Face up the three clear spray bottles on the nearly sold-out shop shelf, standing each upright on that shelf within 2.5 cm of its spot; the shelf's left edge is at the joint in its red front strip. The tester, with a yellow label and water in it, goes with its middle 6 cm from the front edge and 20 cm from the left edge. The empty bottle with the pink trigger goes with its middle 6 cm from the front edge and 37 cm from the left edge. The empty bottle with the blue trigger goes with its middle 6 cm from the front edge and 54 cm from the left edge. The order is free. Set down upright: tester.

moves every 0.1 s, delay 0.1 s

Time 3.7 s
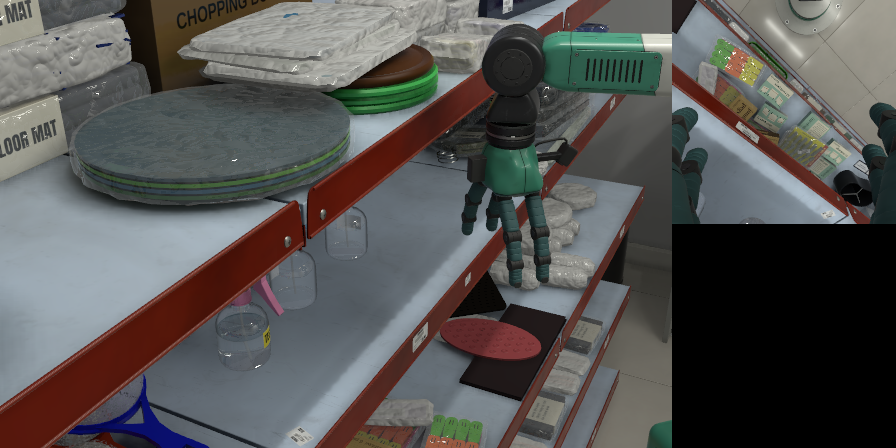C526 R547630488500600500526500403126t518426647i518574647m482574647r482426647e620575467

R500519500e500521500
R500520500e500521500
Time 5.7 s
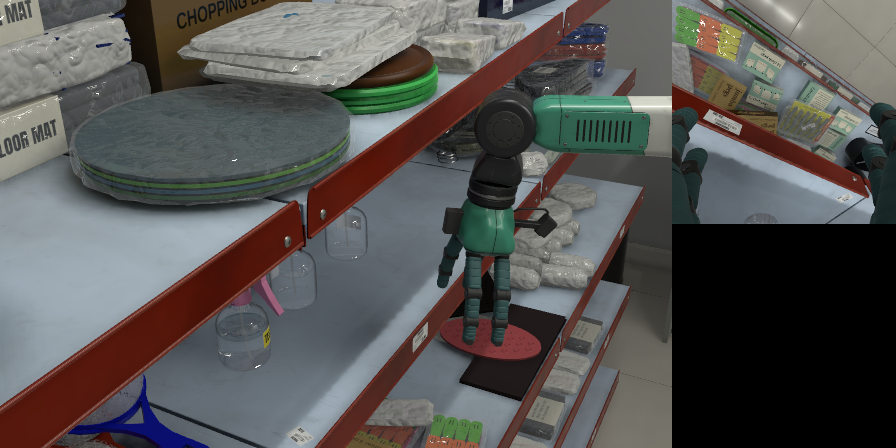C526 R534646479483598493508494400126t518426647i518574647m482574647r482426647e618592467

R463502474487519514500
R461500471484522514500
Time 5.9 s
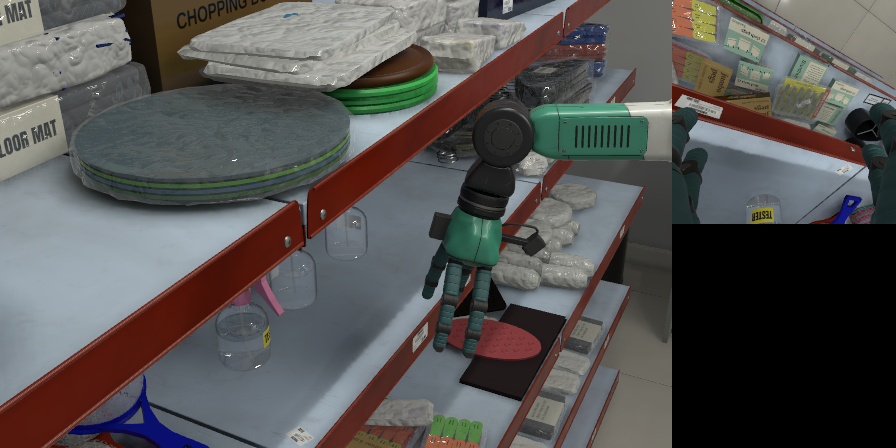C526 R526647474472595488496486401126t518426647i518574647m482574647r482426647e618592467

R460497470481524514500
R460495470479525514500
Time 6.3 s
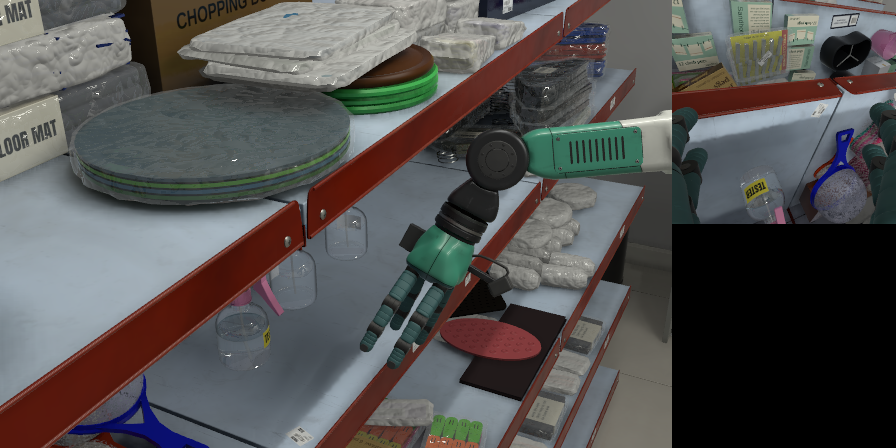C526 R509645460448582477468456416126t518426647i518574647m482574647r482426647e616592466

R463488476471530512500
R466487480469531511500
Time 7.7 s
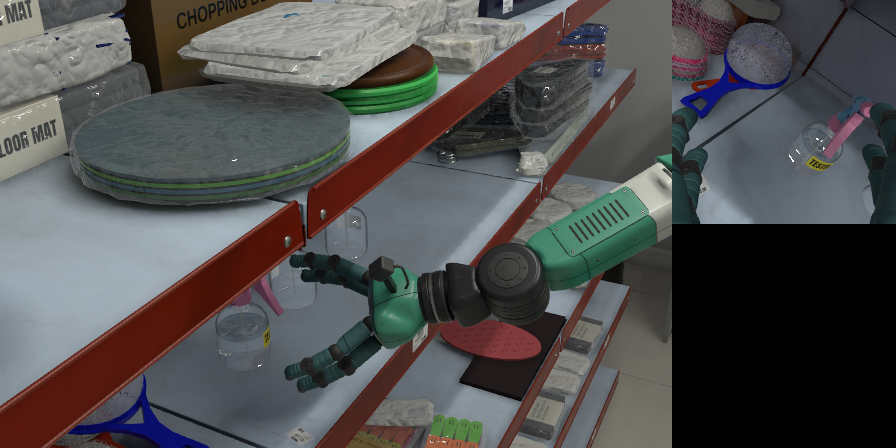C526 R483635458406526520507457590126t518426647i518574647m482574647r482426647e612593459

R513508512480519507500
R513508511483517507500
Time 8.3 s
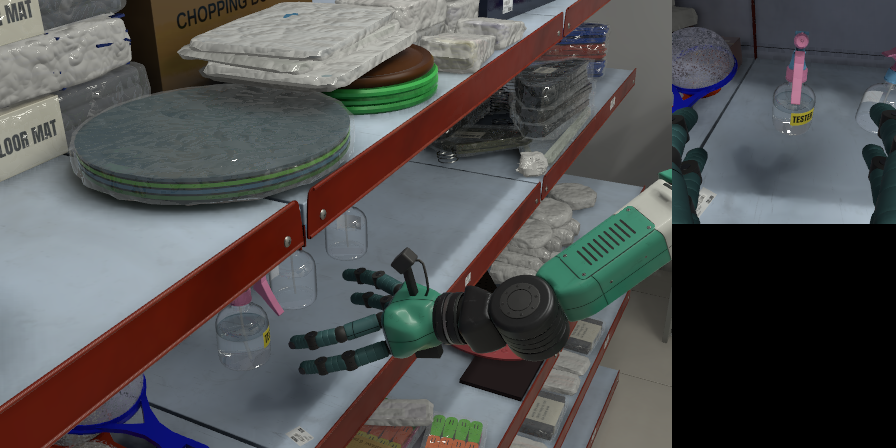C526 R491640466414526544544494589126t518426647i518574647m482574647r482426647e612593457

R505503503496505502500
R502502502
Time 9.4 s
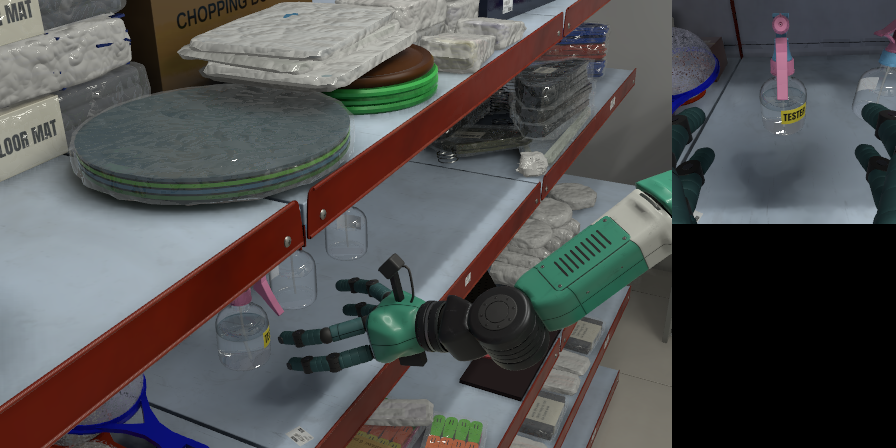C526 R486645471416526548550500587118t518433647i518567647m482567647r482433647e606595456

R466519520t500503500i500496500m500496500r500504500
R467518519t500503500i500496500m500496500r500504500
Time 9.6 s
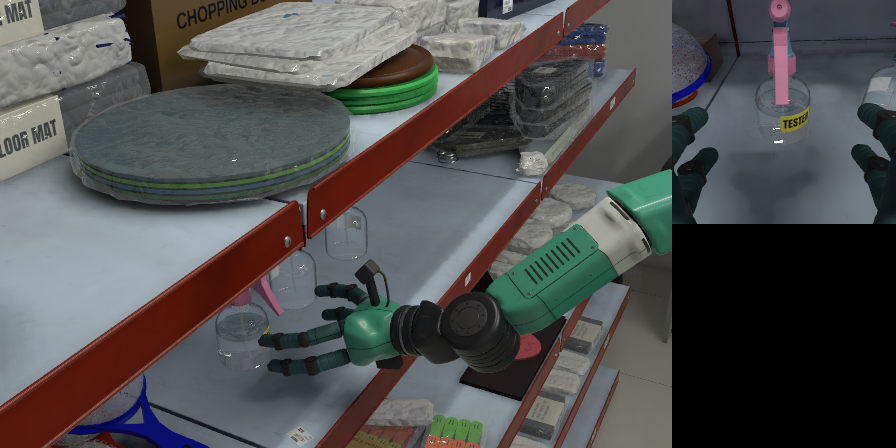C526 R479649475417526548550500587113t518435647i518564647m482564647r482436647e599597457

R470516518t500503500i500496500m500496500r500504500
R473513515t500503500i500496500m500496500r500504500
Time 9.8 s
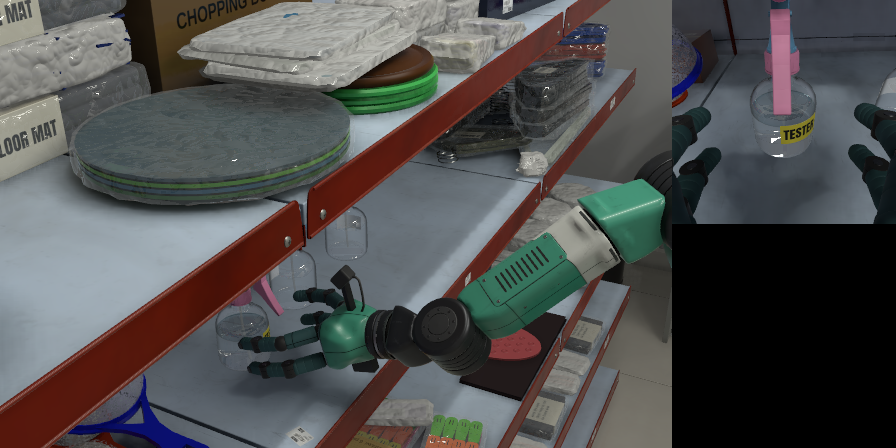C526 R472653479417526548550500587109t518437647i518561647m482561647r482439647e592600457

R478510513t500503500i500496500m500496500r500504500
R482507511t500503500i500496500m500496500r500504500
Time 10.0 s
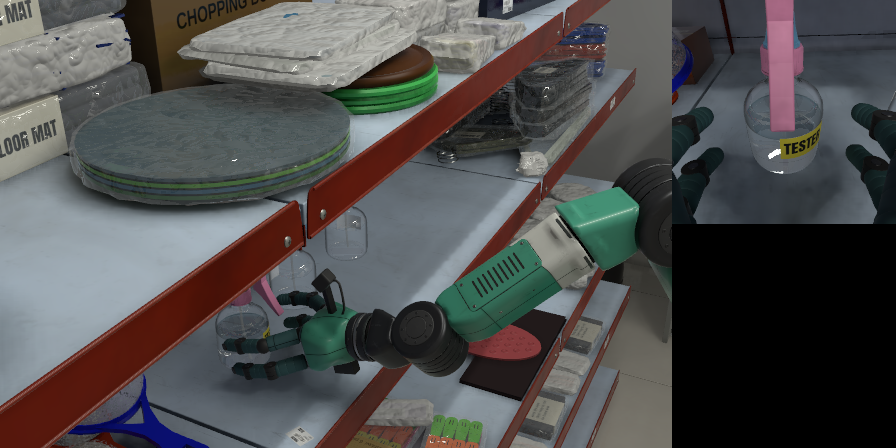C526 R466656482417526548550500587104t518439647i518559647m482559647r482441647e586603458

R486504508t500503500i500496500m500496500r500504500
R490502506t500503500i500496500m500496500r500504500
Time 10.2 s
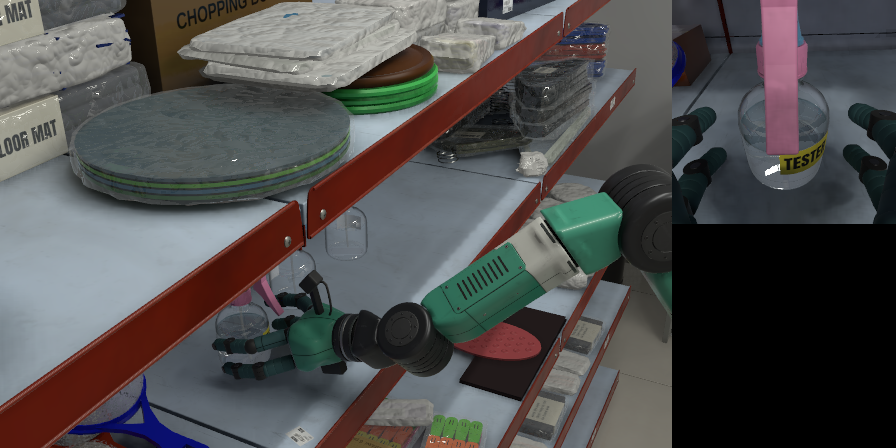C526 R462657485416526548550500587099t518441647i518556647m482556647r482444647e581606459

R495501503t500503500i500496500m500496500r500504500
R499500501500499500500t500504500i500496500m500496500r500504500
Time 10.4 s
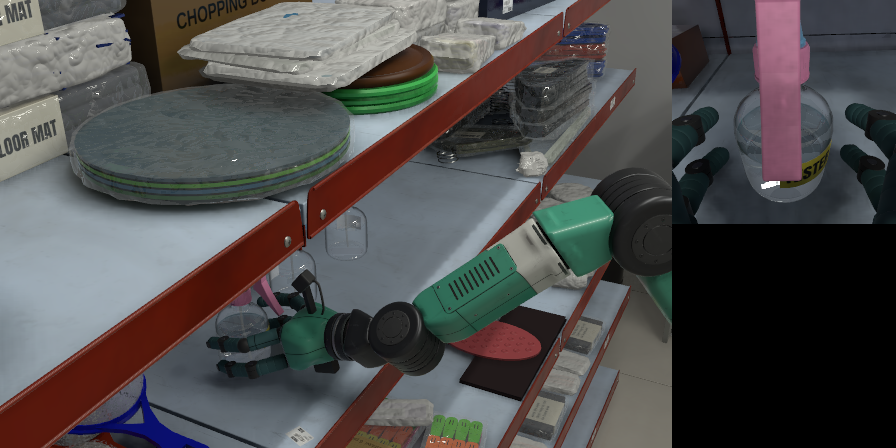C526 R461657485416526548550500587096t518443647i518554647m482554647r482446647e580606460

Rt500504500i500496500m500496500r500504500
Rt500504500i500496500m500496500r500504500
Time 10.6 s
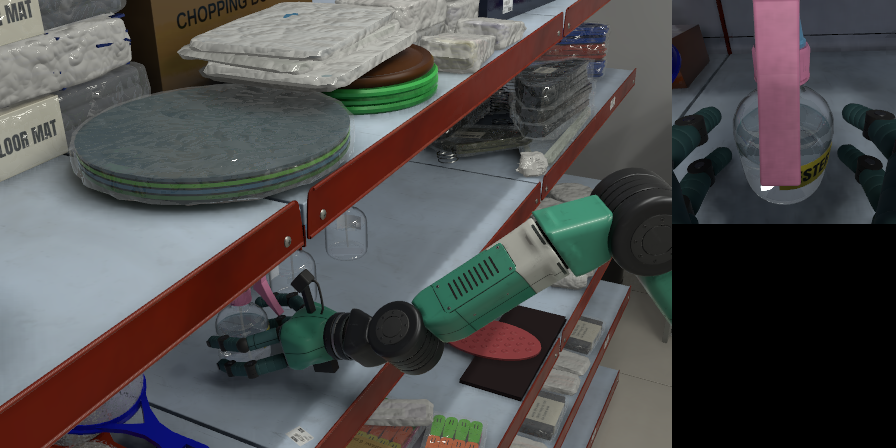C526 R461657485416526548549500587090t518446647i518551647m482551647r482449647e580606460

Rt500503500i500496500m500496500r500504500
Rt500503500i500496500m500496500r500504500
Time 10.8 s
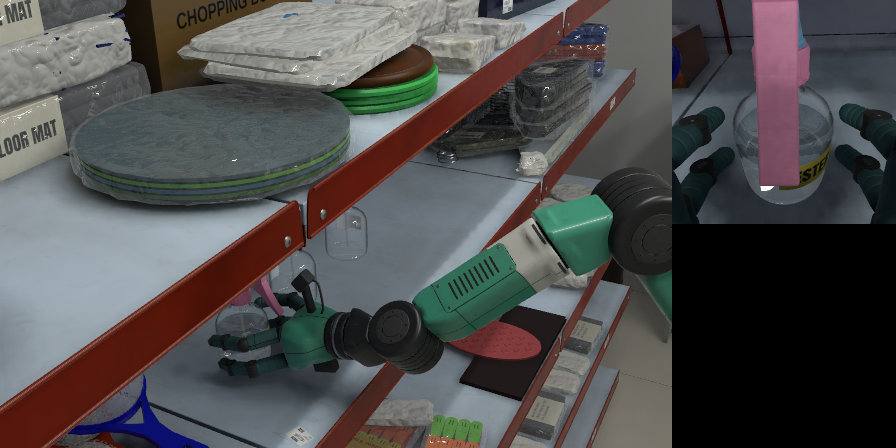C526 R461657485416526548549500587085t518448647i518549647m482549647r482451647e580606460

Rt500504500i500496500m500496500r500504500
Rt500504500i500496500m500496500r500504500
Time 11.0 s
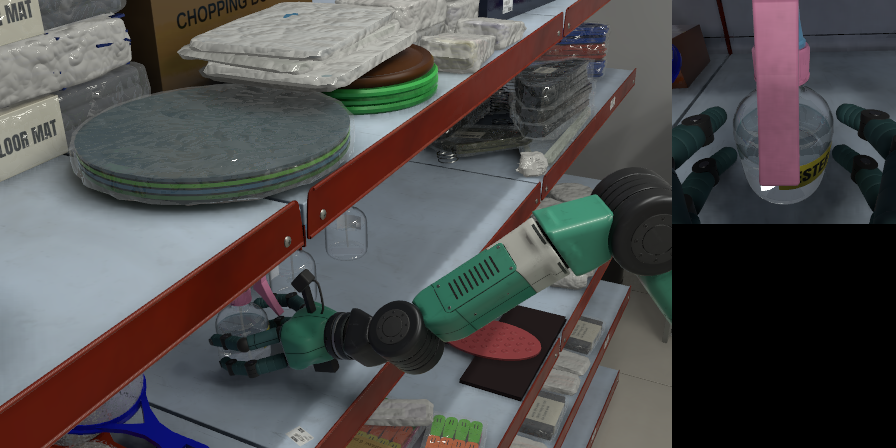C526 R461657485416526548549500587082t518449647i518547647m482547647r482453647e580606460

Rt500504500i500495500m500496500r500504500
Rt500503500m500496500r500504500
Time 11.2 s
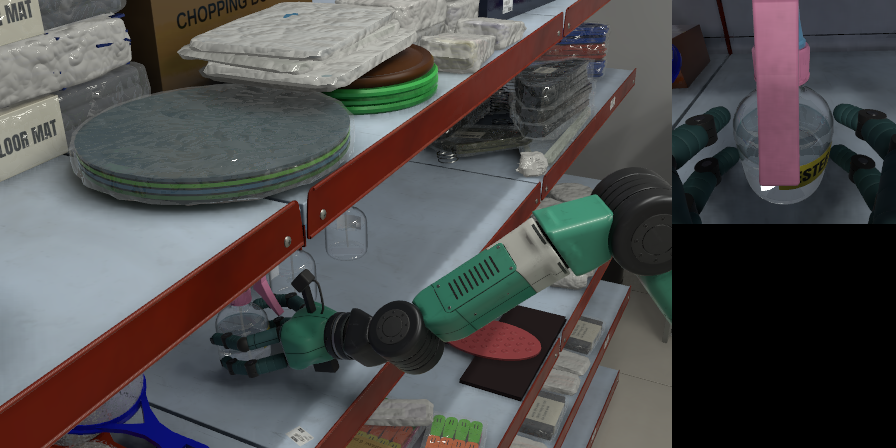C526 R461657485416526548549500587076t518453647i518544647m482545647r482455647e580606460

Rt500503500i500495500m500495500r500505500
Rt500503500i500495500m500495500r500505500
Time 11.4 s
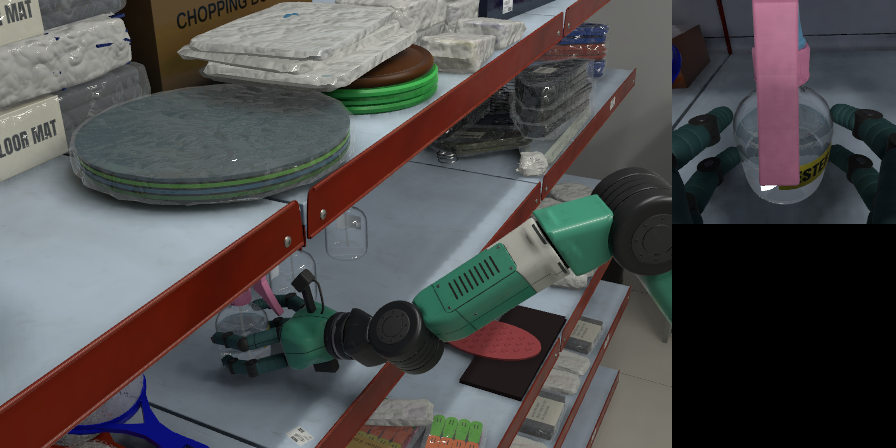C526 R461657485416526548549500587072t518454647i518542647m482542647r482458647e580606460

Rt500504500i500495500m500495500r500505500
Rt500504500i500500499m500500499r500500499
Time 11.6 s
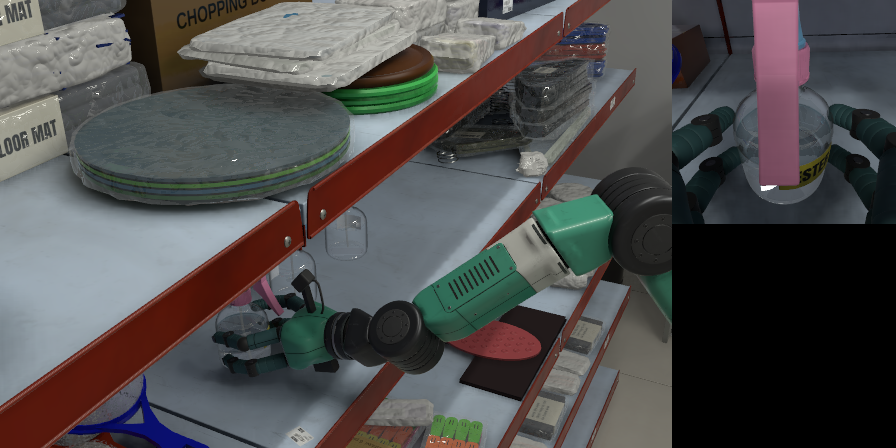C526 R461657486416526548549500587068t518457647i518540647m482541647r482459647e580606460

Rt500505500i500501500
Rt500500499i500499500m500499500r500501500
Rt500503500i500492500m500492500r500507500
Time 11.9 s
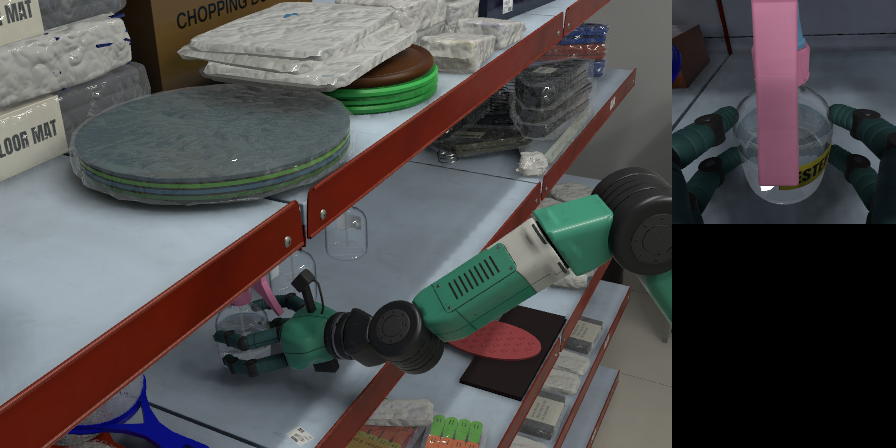C526 R460657485416526548549500587067t518459647i518542647m482542646r482458646e580606460

Rt500507499i500486498m500486499r500513499
R500498500t500510499i500483497m500483498r500516498
R500495499t500510499m500485498
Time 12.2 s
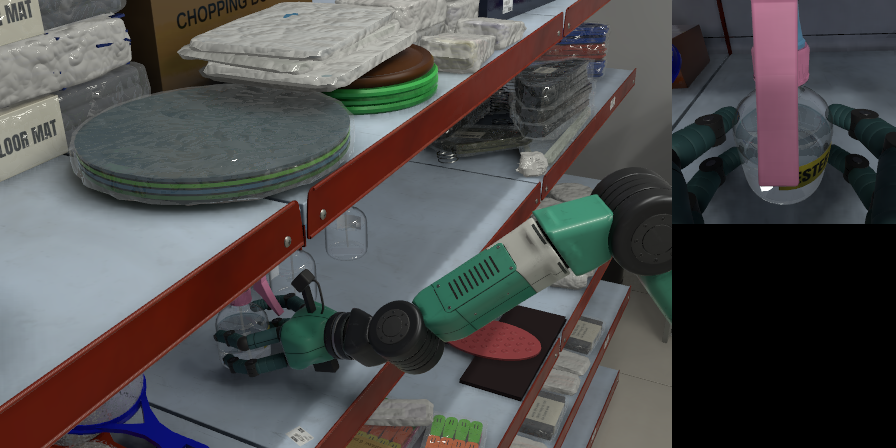C526 R461657486416526548549500587064t518459647i518539647m482540647r482459647e580606460

R500492500i500486498r500516498
R500489500
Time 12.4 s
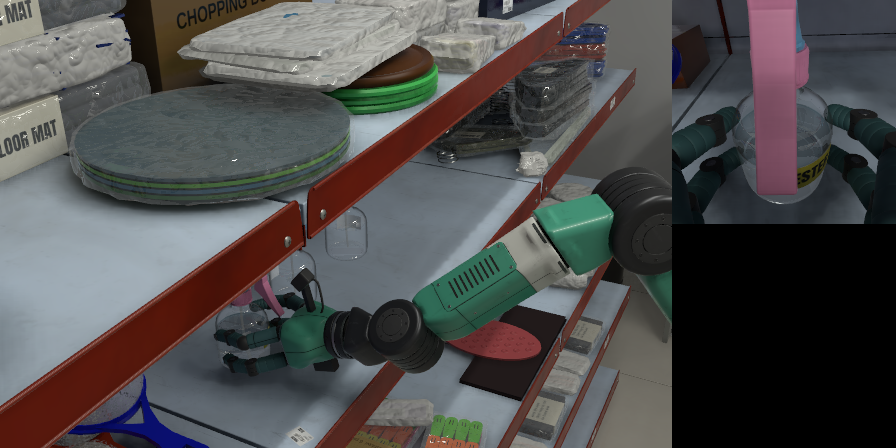C526 R460657485416526548549500587063t518459647i518538646m482539647r482459646e581606460

R500490500
R500493500
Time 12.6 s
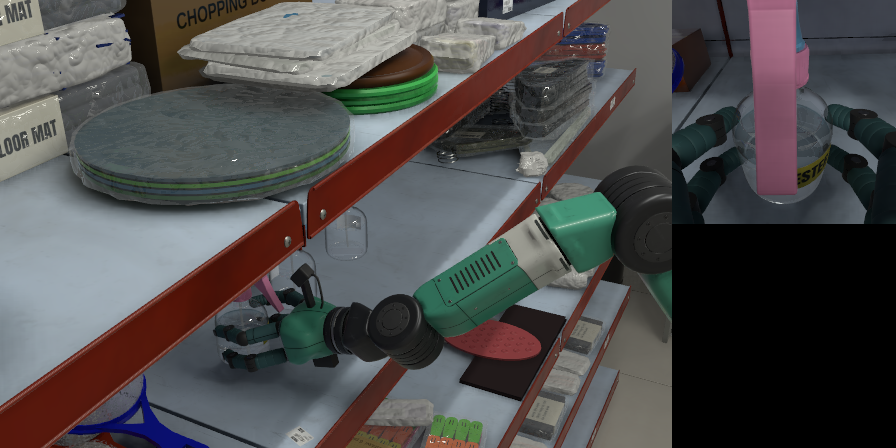C526 R460655485416526548549500587063t518459647i518538646m482539647r482459647e581605460

R500496500
hold
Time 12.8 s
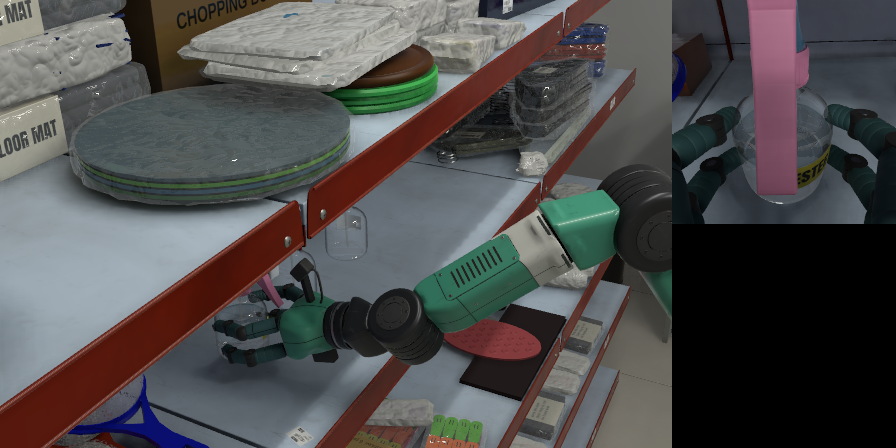C526 R460653485416526548549500587063t518459647i518538646m482539647r482459646e582605460

hold
hold
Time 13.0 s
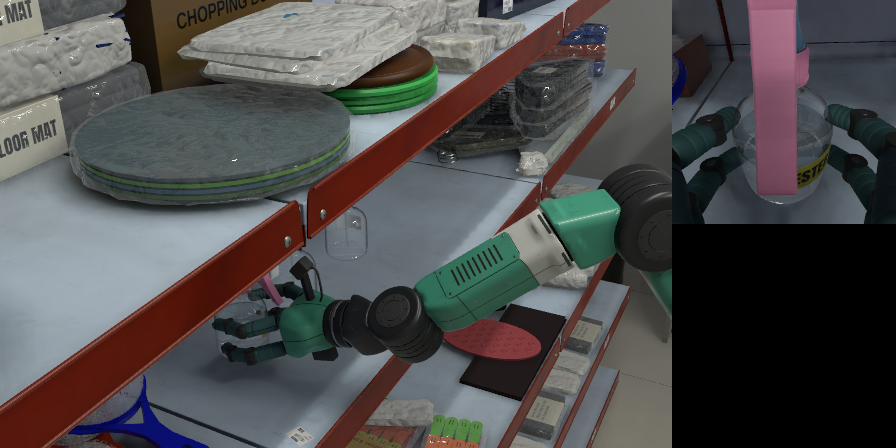C526 R460653486416526548549500587063t518459647i518538646m482539647r482459647e582605460

R506500499
R512500499
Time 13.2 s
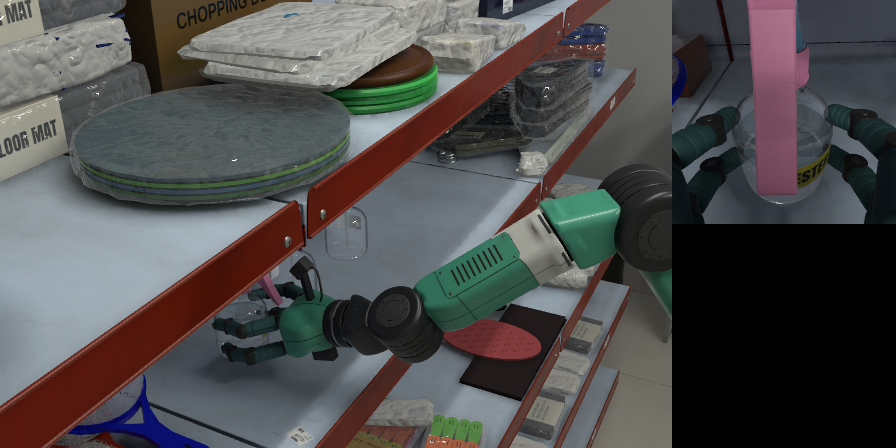C526 R460653485416526548549500587063t518459647i518538646m482539647r482459647e582605460

R521499498
R528499498
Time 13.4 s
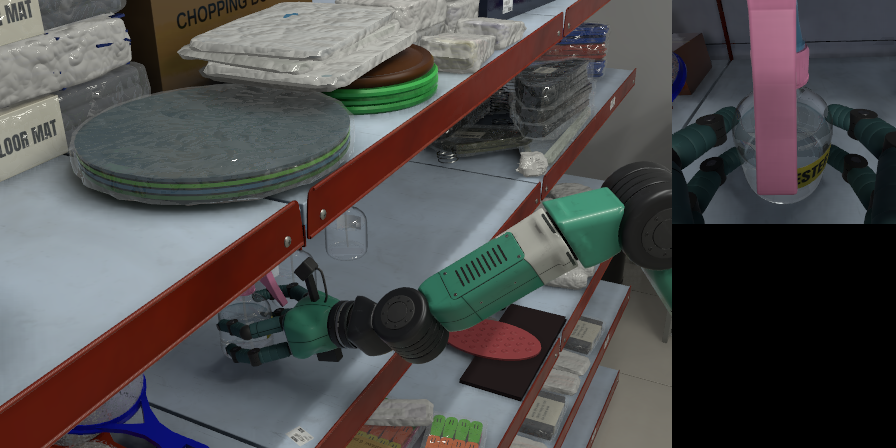C526 R463653485416526548549500587063t518459647i518538646m482539647r482459647e584604460

R536499497
R540499497
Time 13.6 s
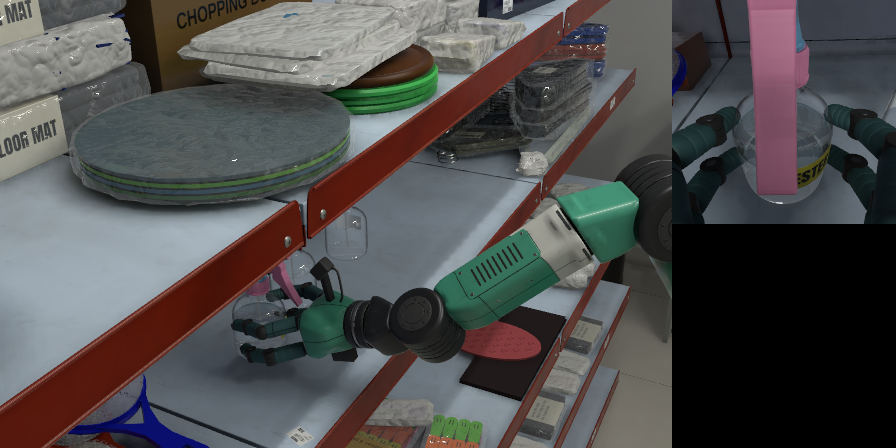C526 R468653485416526548549500587063t518459647i518538646m482539647r482459647e588601460

R540500497500501500500
R537500497
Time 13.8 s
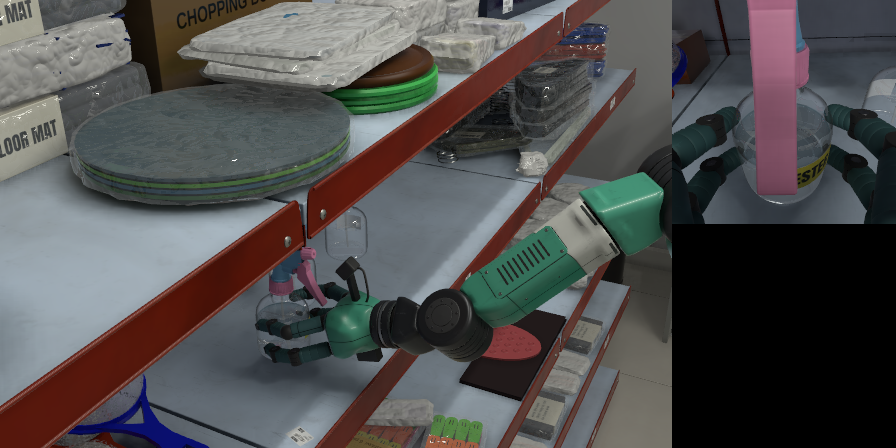C526 R477653484416526547549500587063t518459647i518538646m482539647r482459647e595598460

R532501498
R528503498
